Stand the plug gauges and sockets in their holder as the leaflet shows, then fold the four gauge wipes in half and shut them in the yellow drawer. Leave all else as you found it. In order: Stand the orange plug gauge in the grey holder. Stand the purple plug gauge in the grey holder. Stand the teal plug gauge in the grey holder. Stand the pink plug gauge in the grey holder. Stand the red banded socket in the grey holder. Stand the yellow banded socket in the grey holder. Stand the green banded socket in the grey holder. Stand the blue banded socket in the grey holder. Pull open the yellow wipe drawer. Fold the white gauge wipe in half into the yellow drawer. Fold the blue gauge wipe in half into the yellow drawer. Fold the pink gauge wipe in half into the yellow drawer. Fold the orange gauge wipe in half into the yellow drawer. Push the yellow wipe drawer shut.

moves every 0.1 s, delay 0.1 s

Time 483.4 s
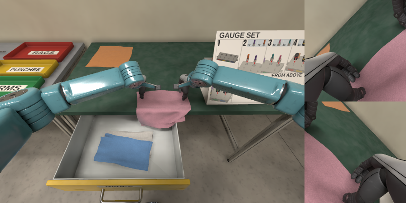C549 R536611359500600500495500600037t514520625i521571626m504571625e597556292 L488611358500600501498501400019t516466622i521432625m504432624e423563296 E500549

Rt501503499 Lt499510502i500498501m500498501
hold
Rt501504500i500499499 Li500496501m500498501
Rm499502500 Lt500505501m500499501
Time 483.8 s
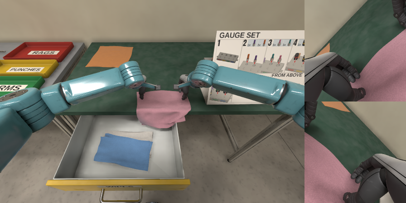C549 R536611359500600501495499600034t515522624i521571625m504571625e597556292 L488611358500600501498501400026t515473624i521432625m504431625e423563297 E500549

Lt500504501
Rt501502500 Lt500504501i501496501m500498501
Lt500505501
hold
R500503501500501500500 Lt500506501
Ri500501501m501500501 Li500496501
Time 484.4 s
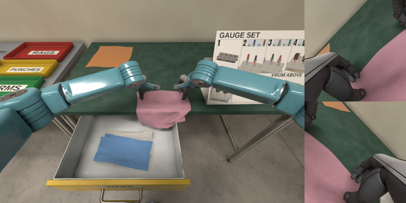C549 R536611359500600500495500600034t515523624i521571625m503572625e597556292 L488611358500600501498501400027t515474624i521432625m504432625e423563297 E500549

Lt500506501
Lt500507501
Rt501501500 Lm500497500
Li500495500
Lt500507501
hold
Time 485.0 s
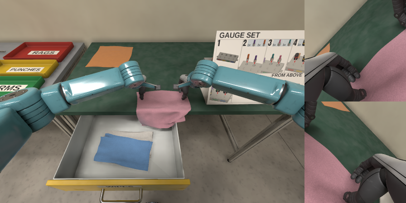C549 R536611359500600501496499600033t515523624i521571626m504571625e597556292 L488611358500600501498501400029t515474624i521431625m504429625e423562297 E500549

Lt500508500
Rt501501500
Ri500502500 Lt500508501i500500501m500500501
Rm500501500
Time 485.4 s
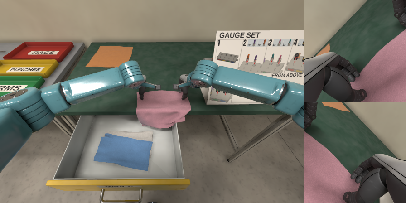C549 R536611359500600501496499600033t515523624i521571626m504571625e597556292 L488611358500600501498501400035t515478624i521428625m504429625e423562297 E500549

Lt500503501i500501500m500501500
Rt501500500
Lt500501501
Li500501500m500501500
Lt501500500i500502500
Ri501501500 Lt501500500
Lt501499500
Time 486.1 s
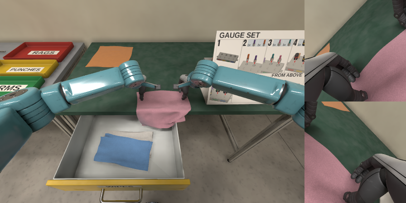C549 R536611359500600501496499600034t515523624i522572625m504572625e597556292 L488611358500600501498501400034t515479625i521430626m504430626e423562297 E500549

hold
Lt501498500
Ri500501500 Lt501498499i500502499
Lt501497499
hold
Lt501496499
Ri499500500 Li500499500
Lt501496500
Lt500497500
Rt502500500 Lm500501500
hold
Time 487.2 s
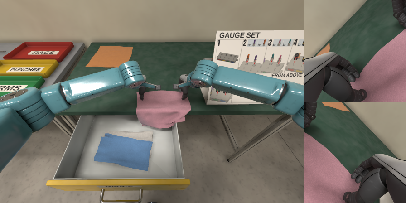C549 R536611359500600501496499600034t516522624i521572625m504571625e597556292 L488611358500600501498501400030t515476624i521431625m504430625e423562297 E500549

Rm500500501
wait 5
Rt501500500 Lt500497500m500503500
Lm500501500
R500504501 L500503501t500491498i500504499m500503499
Lt501484496i500508498m500506498
Rm499502500 Li500508498
Lt501491498i500505499
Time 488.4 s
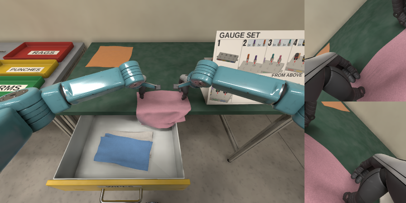C549 R536611360500600501496499600035t515521624i521572625m504570625e597556292 L488611358500600501498501400012t516463621i521438623m504434624e423563297 E500549

Rt500501500 L500502500t499511503i500495502m500499501
Lm500498502
Rm500502501 Lm500497502
Ri501499501 Lt499508502i500495502
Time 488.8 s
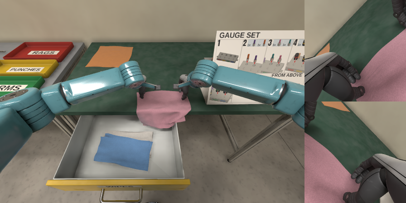C549 R536611360500600501496499600035t515522624i521572625m503571625e597556292 L488611358500600501498501400020t515469623i521435625m504434625e423563297 E500549

Lt500507501
Rt500501501 Lt500508501i500496501m500497501
Rm501502501 Lt500507501
Lt500506501i500495501
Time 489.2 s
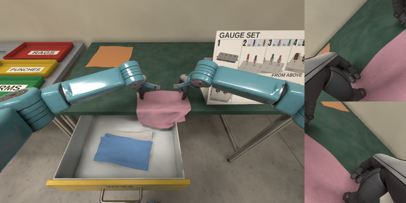C549 R536611360500600501496499600034t515522625i521571626m504572626e597556292 L488611358500600501498501400025t515473624i521434625m504433625e423563297 E500549

R500501501500500500500i501500499 L500501501m500497501
Rm500501500
hold
Rt500501499i499500500 Lt500502500i501497500
Lt500501500
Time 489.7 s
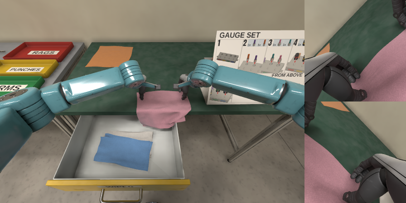C549 R536611360500600501496499600034t515522625i521571625m504572625e597556292 L488610358500600501498501400031t515477625i522430626m504432626e423562297 E500549

Ri499500500 Lm500499500
L500502500t500499500i500499500
R500503500 L500503500
Rm500499500 L500504501i500501500
R500503501499499500500 Lt500498500m500500501
Rm500499500 Li500502500
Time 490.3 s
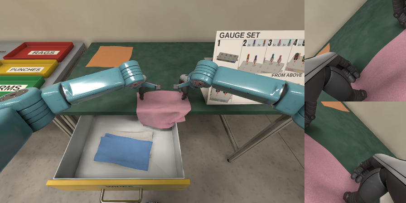C549 R536611360500600501496499600034t515522624i521571625m504572625e597557292 L488611359500600501498501400031t515477625i521431626m504432626e423562297 E500549

Lt500497500
Rt499501500 Lt500496500i500502500
Lm500500499
Lt500495500
Ri500501501 Lt500495499
Lt500495499
Lt501495498
L499504501500501500500t501494498i499502499
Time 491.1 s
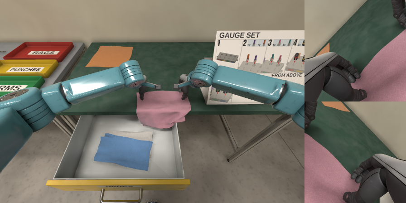C549 R536611360500600501495499600034t515522624i521571626m504572625e597556292 L488611358500600501498501400029t515476625i521432626m504432625e423562297 E500549

Ri501501500
hold
Lt500502501
Ri500502500 Lt500503501i500501500m500500501
hold
Lt500504501
hold
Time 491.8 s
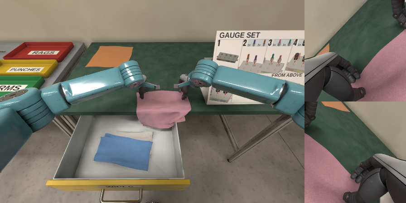C549 R536611360500600500495500600034t515522624i521571625m504571625e597556292 L488611359501600501497501400024t515472624i521434625m504433625e423563297 E500549

Lt499504501
Lt499505501i500500501
hold
Lt499505501
hold
Li500499500
Rt499502499
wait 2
Rt500499500i500502500
hold
R500503500
Lt499504500i500498499
Rt501499501
hold
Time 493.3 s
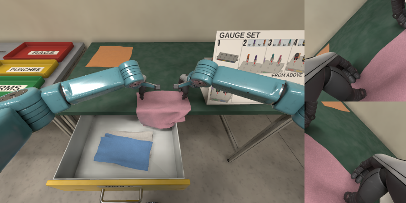C549 R536611360500600501495499600033t515523624i521571625m504571625e597556292 L488611359501600501497501400027t515474624i521432625m504433625e423562297 E500549

Li500500501
Rt501498501m499500501 Lt499503501
hold
Li500501500
Rt501497500i500499500
Rm500501500
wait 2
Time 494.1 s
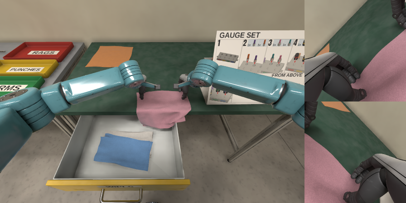C549 R536611360500600501495499600034t515522624i521572625m504571625e597556292 L488611359501600501497501400027t515474625i521432626m503432625e423562297 E500549

Lm499499500
hold
Rt502497500i500499500m500502500
Lt500502500m500499500
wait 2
Rt501498501i500498500m501501501 Li500502499
Lm501500500
hold
Rt500498501
Ri499499500 L500504501t499502501i500499500
Li500499501
Rt499498500 Lt499501501
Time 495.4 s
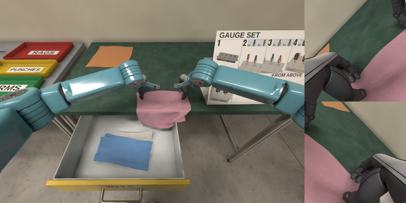C549 R536611360500600500495500600034t516522625i521570625m505572625e597556292 L488611359500600501497501400027t515474624i521434625m504432625e423562297 E500549

R499504501i500501500m499501500
L499504500
R500503500500500500500 Li500499500
Ri501501500m500501501
Rt499499500i501501500
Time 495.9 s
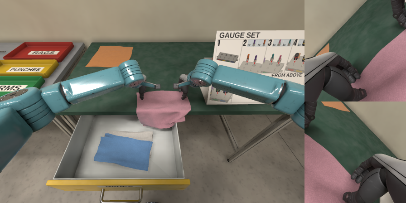C549 R536611360500600500496499600035t515522625i521571625m504571625e597556292 L488611359501600500497500400027t515474625i521433625m504432625e423562297 E500549

hold
Lt500501500
hold
hold
Rm500501500
hold
Rt499500499 Lt500501499
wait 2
R500503500 Li500498500
hold
Ri499500500 Lm499500500
Rt499500501 Lt500499501
Lm499501501
Li501498501
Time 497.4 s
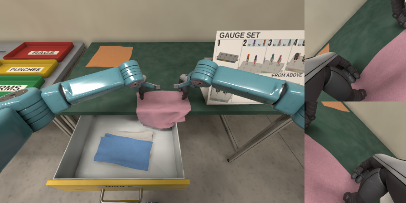C549 R536611360500600501495499600034t515522624i521571625m504572625e597557292 L488611359501600501497501400027t515474624i521432625m504432625e423562297 E500549

hold
Li500501500
hold
Ri501500501m501500501 Lm501500500
Lt500499500
hold
Ri500501500
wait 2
Rt500501500
hold
Li500501500
Ri500501499m500500499
Lt499499499m500500499
Rt500500499
